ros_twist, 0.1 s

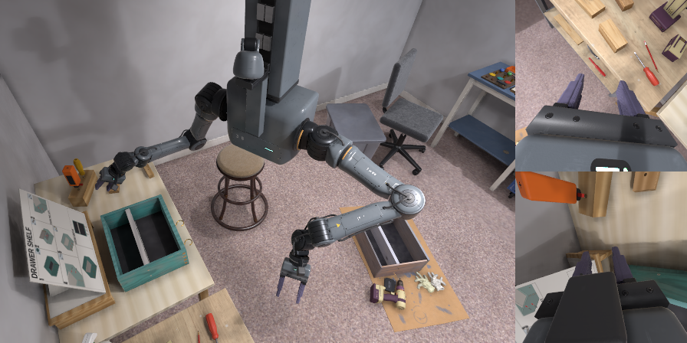R 426 -599 1066, 36 -53 -77, -67 42 -61, 40. L 451 362 1116, 63 13 -77, 21 -98 0, 60. Base. Camera 932 450 2222, -61 -31 -72, -50 86 5

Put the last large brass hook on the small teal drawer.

right_twist: {linear: {x: -0.055, y: -0.058, z: -0.030}, angular: {x: -0.02, y: 0.36, z: 0.35}}
right_gripper: {position: 0.040}
left_twist: {linear: {x: 0.000, y: 0.000, z: 0.000}, angular: {x: 0.00, y: 0.00, z: 0.00}}
left_gripper: {position: 0.060}
cmd_vel: {linear: {x: 0.000, y: 0.000}, angular: {z: 0.00}}
